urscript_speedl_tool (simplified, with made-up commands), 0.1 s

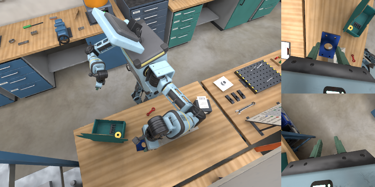R -427 1022 659, -46 89 3, 2 -2 100, 40. L -9 754 122, -28 94 -17, -23 11 97, 51. Base. Camera 1151, -3 87 49, 100 4 0

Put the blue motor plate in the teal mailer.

right: speedl(in_tool([0.000, 0.000, 0.000, 0.00, 0.00, 0.00]), a=5)
right: rq_move(163)
left: speedl(in_tool([0.114, 0.180, -0.104, -0.07, 0.29, -0.11]), a=5)
left: rq_move(159)
set_base([0.000, 0.000, 0.00])
